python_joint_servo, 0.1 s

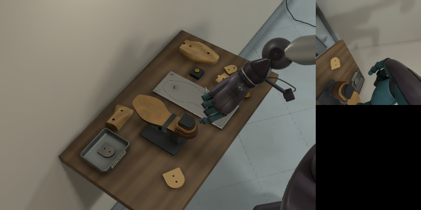R joints 108 30 119 126 16 33 -108, 415 85 258, 57 2 -82, -1 100 1, 48, tips 15 4 124, 15 89 125, 6 44 74, -10 40 66, -21 39 60. Torso joints 629. Camera 115 662 1158, 38 -45 -80, -81 -59 -5
arm.servo_j([1.884, 0.522, 2.070, 2.207, 0.282, 0.583, -1.879])
arm.gripper.move(0.048)
arm.move_thumb(0.015, 0.004, 0.124)
arm.move_index(0.015, 0.089, 0.125)
arm.move_middle(0.006, 0.044, 0.074)
arm.move_ring(-0.010, 0.040, 0.066)
arm.move_little(-0.021, 0.039, 0.060)
torso.move(0.629)

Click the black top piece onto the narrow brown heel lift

finish()
